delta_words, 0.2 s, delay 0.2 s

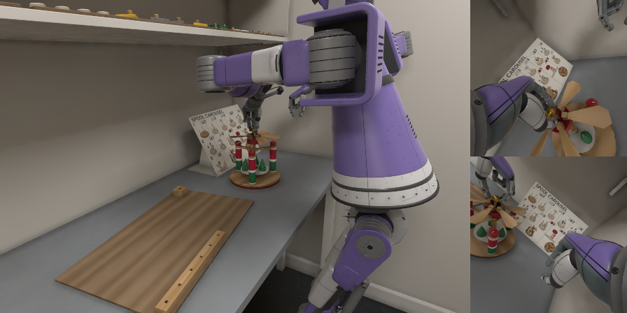R 284 249 1296, 0 100 0, -92 0 39, 7, tips 15 31 124, 15 63 125, 6 43 74, -10 40 66. L 68 271 1124, 0 100 0, 33 0 -94, 22, tips 15 -29 124, 24 -65 125, 6 -66 125, -10 -42 59. Base. Camera 501, -1 33 94, 100 4 0

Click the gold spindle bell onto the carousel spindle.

R right 0 tipaway 0 open 1t500500500i500500500m500500500r500500500 L up 6 tipaway 0 open 1t500500500i499499500m500500500r500502507 B500500500
